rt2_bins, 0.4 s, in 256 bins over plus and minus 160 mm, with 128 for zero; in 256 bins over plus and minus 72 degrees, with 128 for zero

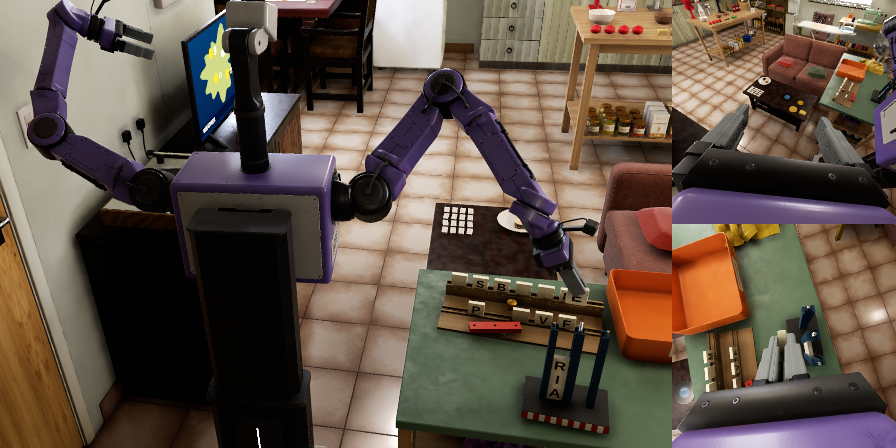R -42 -690 300, -9 -53 -84, -98 18 0, 10. L 480 378 652, 37 -82 -43, -93 -34 -13, 94. Base. Camera -1214 -348 1148, 85 12 -52, 12 -99 -3

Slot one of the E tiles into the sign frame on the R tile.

0 100 140 124 127 128 128 254 128 128 128 128 128 128 0 128 128 128
